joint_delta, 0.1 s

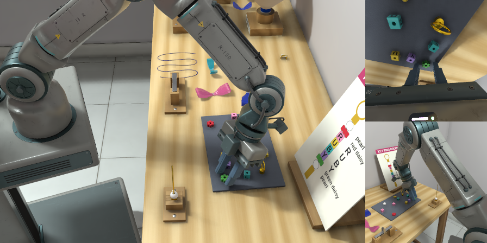R joints 19 44 -22 92 -2 63 -46, 439 -327 25, -39 -6 -92, 18 -98 -1, 31. Torso joints 439. Camera 166 -871 798, 21 68 -70, 95 -32 -2

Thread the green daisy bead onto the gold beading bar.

R500501500502500497500500
